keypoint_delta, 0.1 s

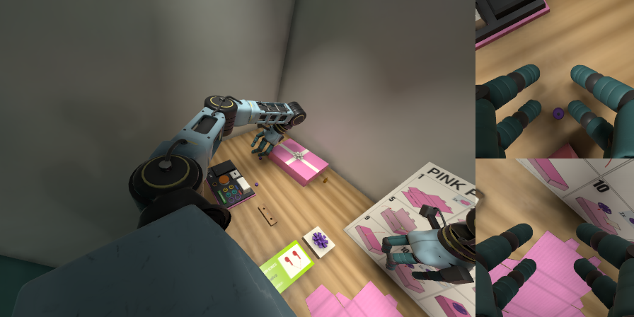R 394 448 85, 0 100 0, 94 0 -33, 36, tips 19 -26 131, 19 26 131, -19 26 131, -19 -26 131. L 86 496 532, -57 82 -1, 0 1 100, 25, tips 19 21 131, 19 -21 131, -19 -21 131, -19 21 131. Base. Head 60 46. Camera 564, 0 72 69, 100 0 0

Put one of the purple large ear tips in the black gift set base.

R500500500503500498495500502t500501500i500500500m500500500r500500500 L509514502502500501501501510t500500500i500500500m500500500r500500500 B500500500 E499500
